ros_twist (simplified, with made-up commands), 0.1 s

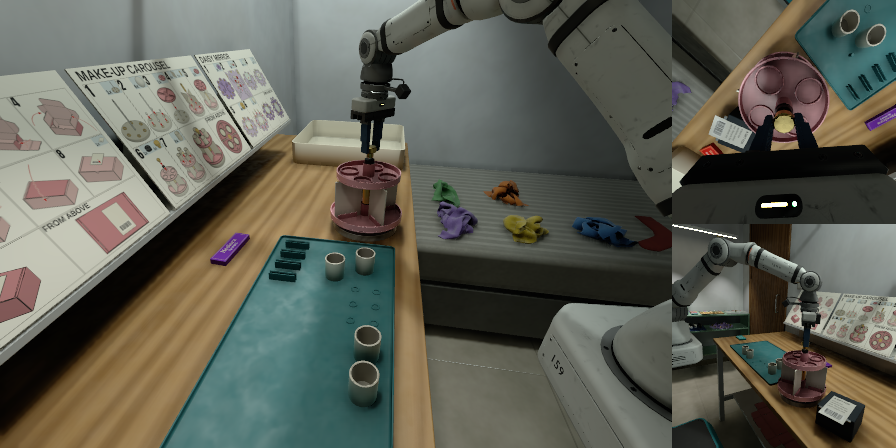R 430 -558 230, 0 0 -100, 68 73 0, 30. Camera 469 288 483, 5 -87 -50, -100 -7 2

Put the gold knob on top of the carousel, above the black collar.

twist: {linear: {x: 0.007, y: -0.006, z: 0.009}, angular: {x: -0.02, y: -0.02, z: -0.04}}
gripper: {position: 0.000}
